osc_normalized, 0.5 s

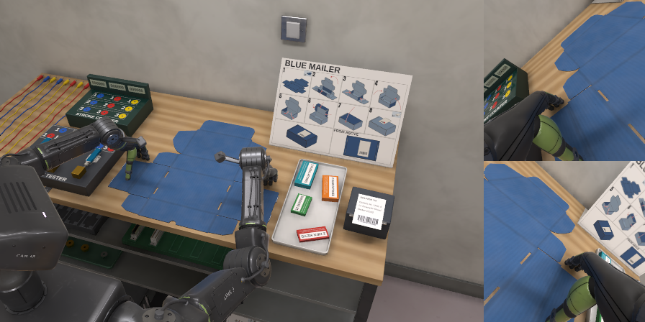R 671 -207 872, -13 0 -99, 99 0 -13, 96, tips 15 -12 123, 21 106 124, 4 106 125, -13 107 122, -28 104 102. L 673 206 871, -12 0 -99, -99 1 12, 96, tips 15 12 123, 21 -106 124, 4 -108 125, -13 -107 122, -28 -104 102. Base. Camera -247 -487 1868, 70 25 -67, 31 -95 -3

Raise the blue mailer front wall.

[-0.131, -0.009, 0.015, -0.002, -0.017, 0.000, -1.00, 0.000, 0.000, 0.000, 0.000, 0.000, 0.000, 0.000, -0.007, -0.001, 0.000, 0.000, 0.000, 0.000, 0.000, 0.000, -0.148, -0.002, 0.008, -0.001, -0.016, -0.001, -1.00, 0.000, 0.000, 0.000, 0.000, 0.000, 0.000, -0.001, 0.013, 0.006, 0.000, 0.000, 0.000, 0.000, 0.000, 0.000, 0.000, 0.000, 0.000]
